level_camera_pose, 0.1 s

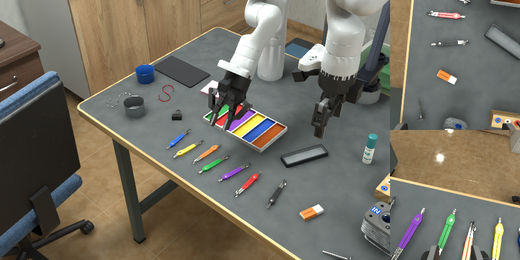R 33 844 1028, -40 79 -46, -84 -11 54, 32. L 266 684 815, -2 100 0, 58 1 81, 85. Camera 1752, -3 65 76, 100 5 0
R508711507460579454416489554032 L567671454498600500558501581085

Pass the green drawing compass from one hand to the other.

R510716505453574452423492564032
